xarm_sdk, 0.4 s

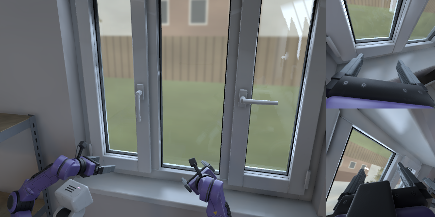R 406 -346 146, 88 39 -28, -48 67 -57, 94. L 407 55 127, 87 -34 -37, -39 -92 -7, 94. Camera -510 -473 728, 91 25 -32, 26 -96 -1
right.set_servo_cartesian([405.8, -346.3, 145.8, -115.7, 50.5, -86.2])
right.set_gripper_position(850)
left.set_servo_cartesian([406.5, 55.3, 126.7, -169.7, -67.9, -32.5])
left.set_gripper_position(850)

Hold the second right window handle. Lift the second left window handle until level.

right.set_servo_cartesian([411.1, -408.4, 192.6, -99.1, 40.1, -87.0])
left.set_servo_cartesian([412.3, 10.4, 159.9, -142.7, -81.7, -53.6])
